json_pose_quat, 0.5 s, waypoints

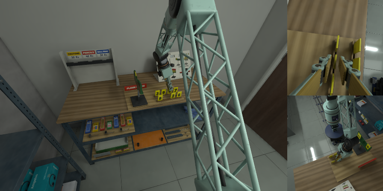R 872 -249 88, 1 -36 -93, -100 -3 0, 24. Base. Camera 64 190 710, 76 -18 -63, -23 -97 0
{"arm": {"position": [0.872, -0.249, 0.088], "rotation": [0.126, 0.705, -0.685, 0.131], "gripper": 0.024}, "base": [0.000, 0.000, 0.000]}

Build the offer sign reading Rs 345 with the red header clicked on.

{"arm": {"position": [0.871, -0.249, 0.089], "rotation": [0.125, 0.706, -0.685, 0.131], "gripper": 0.000}}
